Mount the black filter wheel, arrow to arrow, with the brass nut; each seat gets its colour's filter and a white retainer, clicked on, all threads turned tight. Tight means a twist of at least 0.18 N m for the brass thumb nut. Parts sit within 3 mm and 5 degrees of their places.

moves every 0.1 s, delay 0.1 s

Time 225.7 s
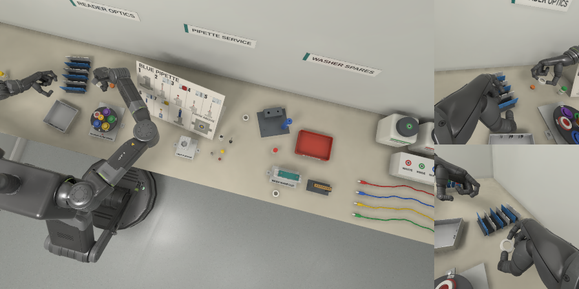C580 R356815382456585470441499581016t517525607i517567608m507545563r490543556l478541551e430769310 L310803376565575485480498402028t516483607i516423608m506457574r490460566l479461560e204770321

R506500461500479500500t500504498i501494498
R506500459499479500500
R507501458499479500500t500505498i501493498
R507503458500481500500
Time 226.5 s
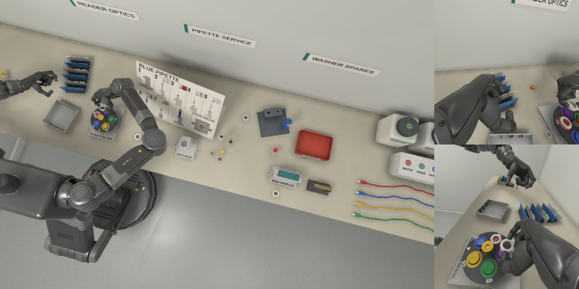C580 R362818352476585453410499544016t517525607i517567608m507545563r490543556l478541551e438772302 L310803376565575485480498402028t516483607i516423608m506457574r490460566l479461560e204770321

R501509495t500501499i501497499m500500501r500499501l501500501
R500505499m500500502
Rm500500503r500499502l501499502
Ri500496499
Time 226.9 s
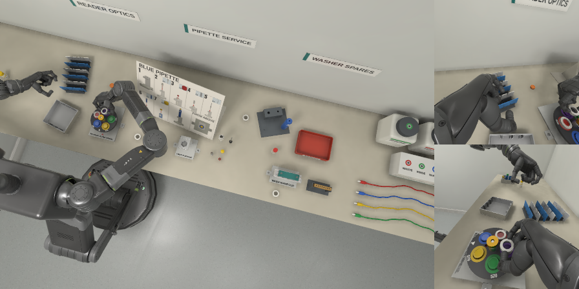C580 R362822350477584452409499542017t517525607i518567608m507545564r490542557l478541552e438774301 L310803376565575485480498402028t516483607i516423608m506457574r490460566l479461560e204770321

hold
hold
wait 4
R500504500
R500508500
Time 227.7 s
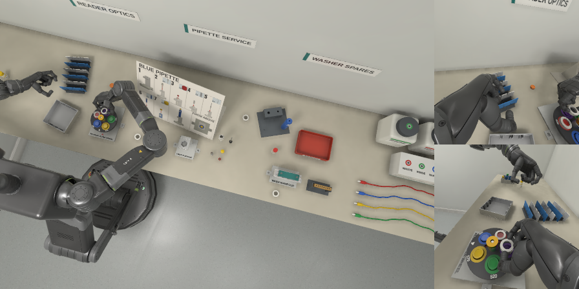C580 R362822351477584452410499543017t517524607i517567608m507545566r490542558l479540553e438774301 L310803376565575485480498402028t516483607i516423608m506457574r490460566l479461560e204770321

R500510500
R500509500
R500507500
R500506499
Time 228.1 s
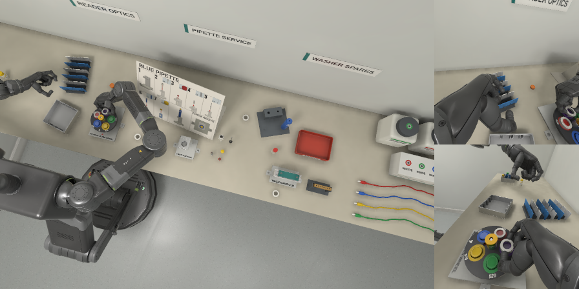C580 R362825351477584452409499542017t517524607i517567608m507545566r490542558l479540553e437776302 L310803376565575485480498402028t516483607i516423608m506457574r490460566l479461560e204770321

hold
hold
hold
R501499499500501500500i500498499
R501499499500502500500t501500500i500499500
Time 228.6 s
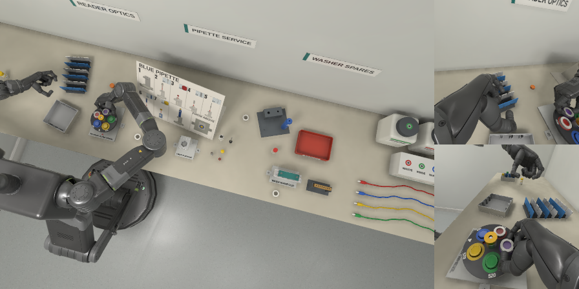C580 R362827351477584452410499543017t517524607i517567608m507545566r490542558l479540553e437776302 L310803376565575485480498402028t516483607i516423608m506457574r490460566l479461560e204770321

R501498499t500499500i500501500
R501496499t500498500i500502500
R501491498t499497500i500502500
R501487497t499497500i500503500
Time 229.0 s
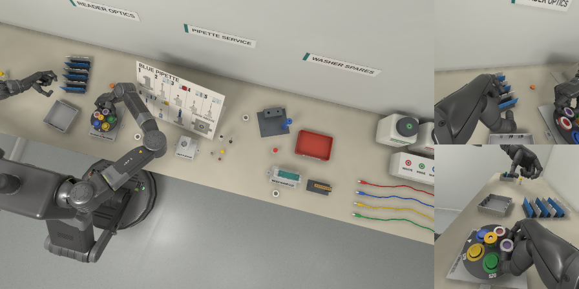C580 R362826351476584452410499544018t517523607i517569608m507545566r490542558l479540553e437776301 L310803376565575485480498402028t516483607i516423608m506457574r490460566l479461560e204770321

R501489497t499497500i499504500m500500501r500500501l500500501
R500494498t500499500m500499504r500499504
Ri500502499m500500505r500499505l500499502
Ri500500499m500500506
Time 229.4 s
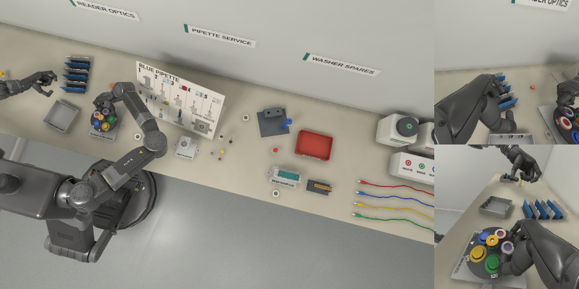C580 R362823350476584452410499544024t516520607i516573608m507544568r490541561l478540554e438775301 L310803376565575485480498402028t516483607i516423608m506457574r490460566l479461560e204770321

Rm500500504r500499503l500500502
Rm500499503r500500502l500500502
Rt500503499i500497500r500499503l501499504
Rt501509499i501492500r500500502
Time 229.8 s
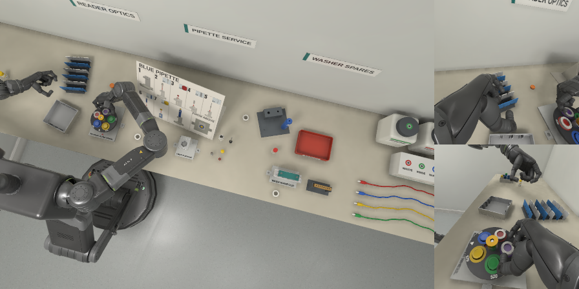C580 R362823350476584452410499544023t517520607i517573607m507544573r490541565l478540556e438775301 L310803376565575485480498402028t516483607i516423608m506457574r490460566l479461560e204770321

R501500499t500507499i500497499r500500501
R501501499t501513496i502489495m500500498r500500498l500501499
Rt500500501i500497500m500500501r499500500l500500501
R500501499t500498501i500497502m500500501l500500501
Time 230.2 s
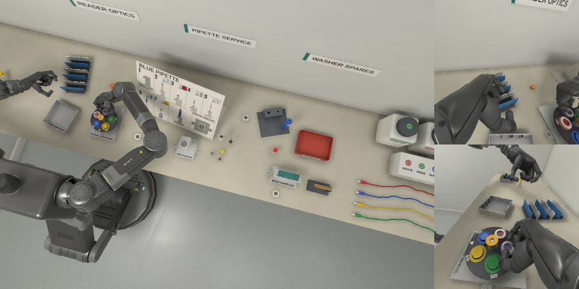C580 R362823350476584452410499544008t517531604i518564605m507543573r490540565l479539558e438775301 L310803376565575485480498402028t516483607i516423608m506457574r490460566l479461560e204770321

Rt500497502i499500503r500500501
R500501498t500502501i500499501
Rt501509497i502491496m500500499r500500499l500500499
R501504499t502519490i504481489m500500497r500500497l501500497
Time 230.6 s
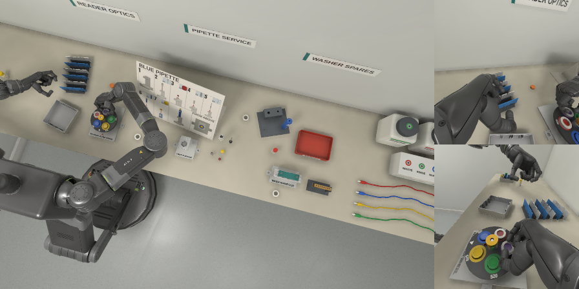C580 R362824350476584452410499544008t517530607i518563608m507543574r490540566l479539560e438775301 L310803376565575485480498402028t516483607i516423608m506457574r490460566l479461560e204770321

R501508499t500502499i500498499m499500500r500500499l500501500
R500512499t499494503i498508504r500500501l500500501
R500512499m500500502
R501514498t498491505i498509505
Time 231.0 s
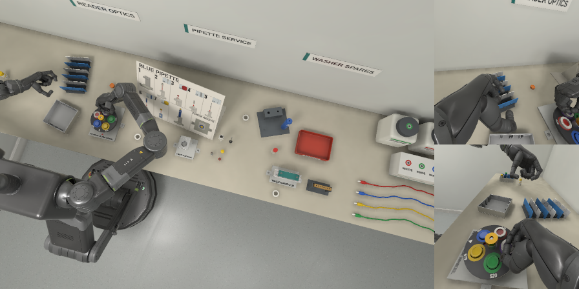C580 R362826351475584452410499544000t519538602i519555604m506543574r490540566l479539559e438777301 L310803376565575486480498402028t516483607i516423608m506457574r490460566l479461560e204770321

R501515498t498490505i498511505
R501515498t497489506i498513507
Rt496488506i497514507
R502515497t495487507i496516508
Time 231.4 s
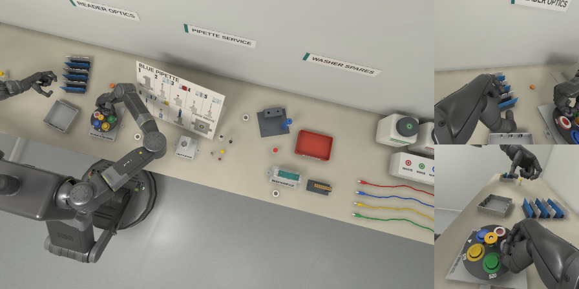C580 R362826351475585453410498544000t520537602i520555603m506543574r490540566l478539560e437777301 L310803375565575486480498402028t516483607i516423608m506457574r490460566l479461560e204770321

Rt494486507i496518509
Rt494485507i496520509
Rt493483507i495522509
Rt494485507i496517508
R501511497t493478507i495526507
R502503496498501499500t492469506i495535505
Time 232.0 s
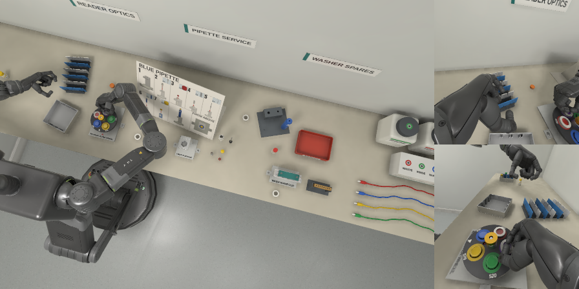C580 R362826351475585453410498544000t520537602i519555603m507543574r490540566l478539560e437777301 L310803375565575486480498402028t516483607i516423608m506457574r490460566l479461560e204770321

R502496496t490463506i494542504
R501491496t489458504i494543503
R503489496t493458501i496529501
R509486495t497464498i501492500
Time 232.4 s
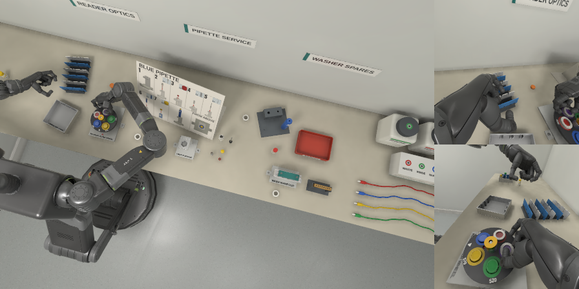C580 R360824351476584452411499545022t514530608i514591609m506543574r490540566l478539560e437776301 L309804376565575485481498402028t516483607i516423608m506457574r490460566l479461560e204770321

R511480495t501477496i502482500
R503474497t505510499i502483500
R503469498499504501500t504515498i501491499e508484496 L498500500
R509465495497510502500t504515498
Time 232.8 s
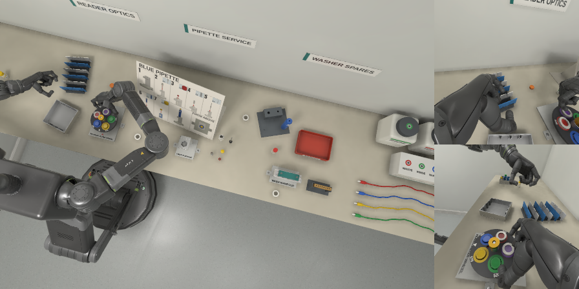C580 R363817349475584452411500545045t512501609i516581608m506543574r490540566l478539560e439773300 L311803376565575485480498402028t516483607i516423608m506457574r490460566l479461560e205770321

R518467489495516503500
R525475484495518503500
R529485481495518504500
R531492481495518504500
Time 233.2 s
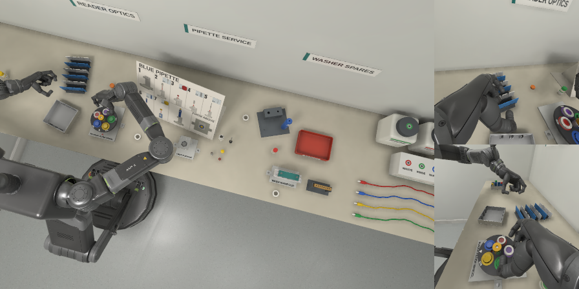C580 R368805347465581453420500560029t516516607i516577607m506543574r490540566l478539560e447768291 L310803376565575485480498402028t516483607i516423608m506457574r490460566l479461560e204770321

R530495481495517504500
R529497482496516504500
R527499482497513503500e513494461
R524500484498510502500e510493466
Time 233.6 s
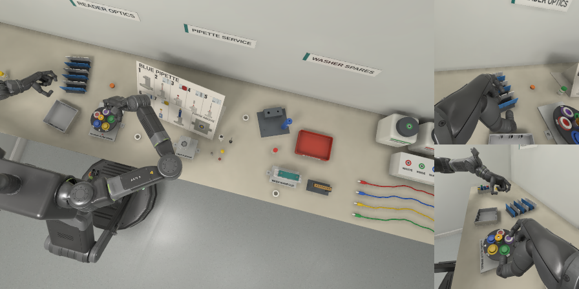C580 R380803339449576459438500579029t516516607i516577607m506543574r490540566l478539560e457766270 L310803376565575485480498402028t516483607i516423608m506457574r490460566l479461560e204770321

R520500487499506502500
R514500491
R508499495
R504499497
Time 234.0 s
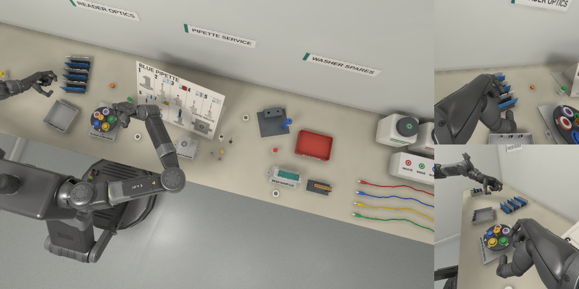C580 R387803335444574462444500583029t516516607i516577607m506543574r490540566l478539560e459765263 L310803376565575485480498402028t516483607i516423608m506457574r490460566l479461560e204770321

hold
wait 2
R499500500
hold
R499501501
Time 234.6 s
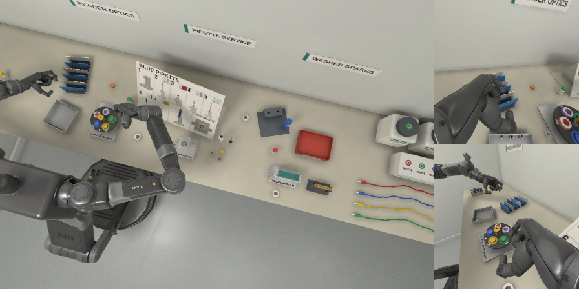C580 R388803335444574462444500583029t516516607i516577607m506543574r490540566l478539560e459765262 L310803376565575486480498402028t516483607i516423608m506457574r490460566l479461560e204770321

hold
R499500500
hold
hold
hold
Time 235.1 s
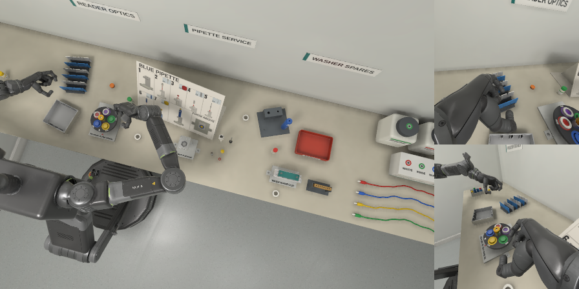C580 R388803335444574462444500583029t516516607i516577607m506543574r490540566l478539560e459765263 L310803376565575486480498402028t516483607i516423608m506457574r490460566l479461560e204770321

B499498501
B495491505
B489481512
R502499497500500500500 B483469519
B478460524
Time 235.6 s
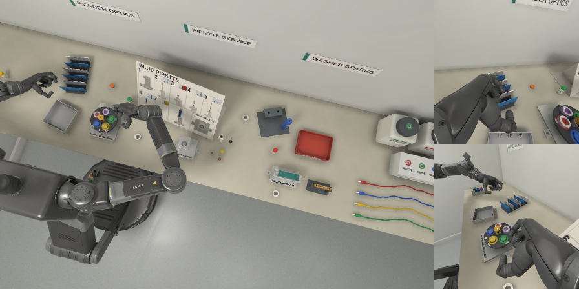C580 R388803334445574461443501582029t516516607i516577607m506543574r490540566l478539560e462765262 L310804374565574486482498402028t516483607i516423608m506457574r490460566l479461560e206770316

B474452529
B470446533
B469442535
B468441535
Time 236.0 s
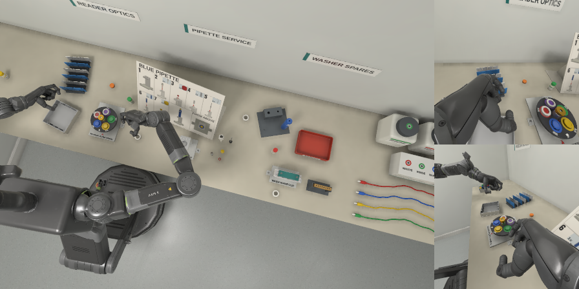C580 R399803323448574457436501577029t516516607i516577607m506543574r490540566l478539560e477765258 L317803357566575492490498401028t516483607i516423608m506457574r490460566l479461560e218770292

B468440536
B470443534
B473449531
B476456526
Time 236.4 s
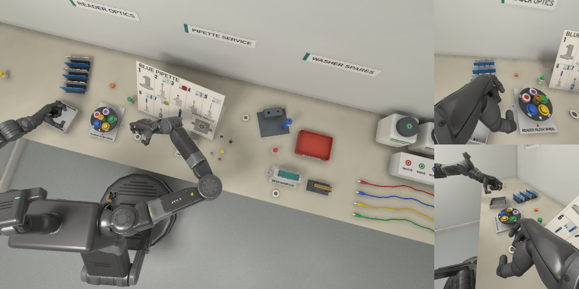C580 R412803312453574452429501570029t516516607i516577607m506543574r490540566l478539560e496765256 L328803337566575499500498400028t516483607i516423608m506457574r490460566l479461560e235770263

B480465522
B486475515
B492486509
hold
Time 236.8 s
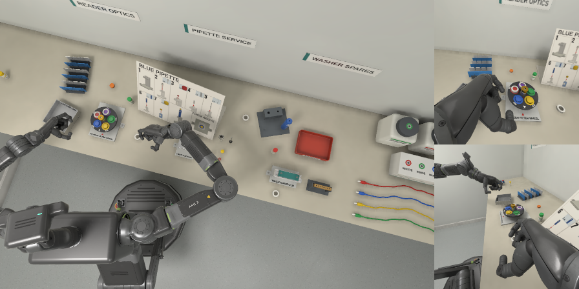C580 R422803306456574449424500565029t516516607i516577607m506543574r490540566l478539560e509765255 L336803325566575503507498400028t516483607i516423608m506457574r490460566l479461560e247770245

hold
hold
hold
hold
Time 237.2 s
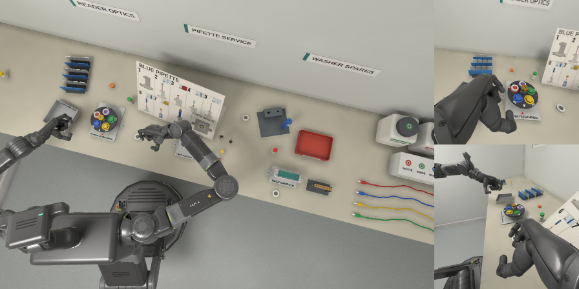C580 R421803306457574448424501565029t516516607i516577607m506543574r490540566l478539560e509765255 L335804325566575503507498400028t516483607i516423608m506457574r490460566l479461560e248770244

hold
hold
hold
hold
